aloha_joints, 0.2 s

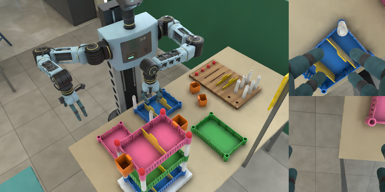R joints 92 126 -78 135 99 -101 -2, 232 -451 200, 0 0 -100, 98 22 0, 112, tips 19 -66 131, 19 66 131, -19 66 131, -19 -66 131. L joints 94 2 -84 89 93 -98 143, 387 -80 193, 2 4 -100, -57 -82 -4, 32, tips 19 24 131, 19 -24 131, -19 -24 131, -19 23 131. Torso joints 614. Base. Camera 1115 -521 1144, -59 32 -74, 52 85 -5
[1.640, 0.028, -1.471, 1.560, 1.620, -1.709, 2.495, 0.29, 0.019, 0.024, 0.131, 0.019, -0.024, 0.131, -0.019, -0.024, 0.131, -0.019, 0.023, 0.131, 1.607, 2.196, -1.354, 2.364, 1.732, -1.756, -0.037, 1.00, 0.019, -0.066, 0.131, 0.019, 0.066, 0.131, -0.019, 0.066, 0.131, -0.019, -0.066, 0.131, 0.614, 0.000, 0.000, 0.000]

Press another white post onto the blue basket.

[1.613, 0.213, -1.458, 1.786, 1.634, -1.719, 2.641, 0.29, 0.019, 0.024, 0.131, 0.019, -0.025, 0.131, -0.019, -0.024, 0.131, -0.019, 0.023, 0.131, 1.607, 2.194, -1.353, 2.364, 1.733, -1.757, -0.035, 1.00, 0.019, -0.066, 0.131, 0.019, 0.066, 0.131, -0.019, 0.066, 0.131, -0.019, -0.066, 0.131, 0.613, 0.000, 0.000, 0.000]
